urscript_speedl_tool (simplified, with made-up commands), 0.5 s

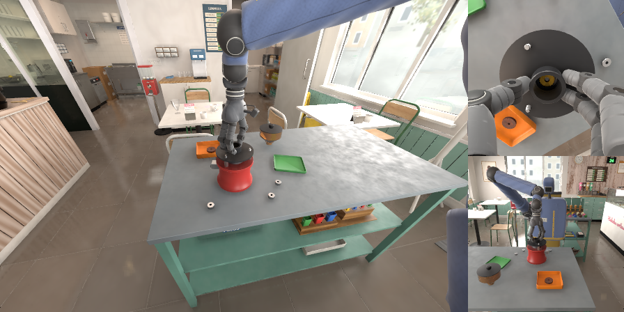R 4 312 529, 0 100 0, -55 0 -83, 42, tips 0 -32 176, 15 32 178, -15 33 178. Camera 1336, 0 57 82, 100 0 0

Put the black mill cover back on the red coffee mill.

speedl(in_tool([0.000, 0.000, 0.005, 0.00, 0.00, 0.00]), a=5)
rq_move(209)
set_thumb([0.000, 0.000, 0.000])
set_index([0.000, 0.000, 0.000])
set_middle([0.000, 0.000, 0.000])
